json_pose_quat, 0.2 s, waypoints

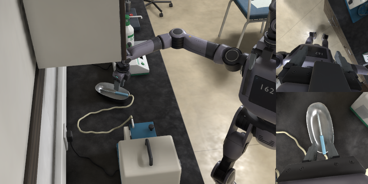R 315 -728 939, 1 -20 -98, -99 -12 1, 34. L 276 -46 1331, 0 0 -100, 0 -100 0, 94. Camera 1410 218 2161, -60 -45 -66, -60 80 0
{"right": {"position": [0.315, -0.728, 0.939], "rotation": [0.071, 0.746, -0.658, 0.072], "gripper": 0.034}, "left": {"position": [0.276, -0.046, 1.331], "rotation": [0.000, 1.000, 0.000, 0.000], "gripper": 0.094}}

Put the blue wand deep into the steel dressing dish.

{"right": {"position": [0.314, -0.724, 0.981], "rotation": [0.071, 0.746, -0.658, 0.071]}}
